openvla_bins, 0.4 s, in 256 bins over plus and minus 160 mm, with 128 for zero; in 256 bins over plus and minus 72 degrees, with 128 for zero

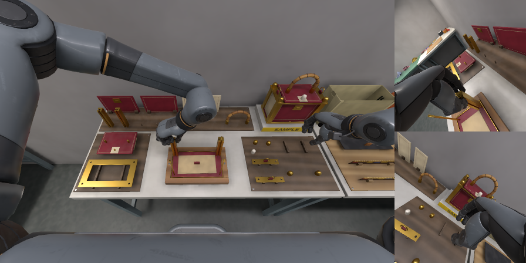R 400 15 570, 0 57 82, -1 -82 57, 32, tips 17 22 123, 26 71 125, 6 71 124, -13 40 66. L -92 30 595, 0 58 81, 100 3 -2, 14, tips 17 -30 123, 25 -61 125, 6 -60 124, -13 -42 57. Base. Head 0 55. Camera 1404, 0 -57 -82

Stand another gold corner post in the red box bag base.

128 128 128 128 128 128 87 128 128 128 128 128 128 128 128 128 128 128 128 128 129 129 130 126 129 0 128 128 128 128 128 128 128 128 128 128 128 128 128 128 128 128 128
